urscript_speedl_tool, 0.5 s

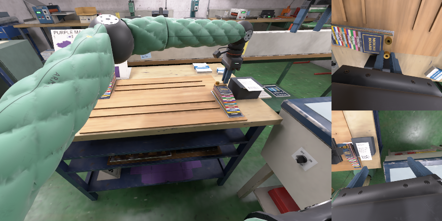R 561 92 607, 0 100 0, 97 0 24, 110. L 303 317 607, 0 100 0, 2 0 100, 17. Camera 401, 0 65 76, 100 1 0

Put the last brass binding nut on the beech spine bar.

speedl(in_tool([0.000, 0.000, 0.000, 0.00, 0.00, 0.00]), a=5) # right
rq_move(0) # right
speedl(in_tool([0.000, 0.001, 0.004, 0.00, 0.00, 0.00]), a=5) # left
rq_move(223) # left
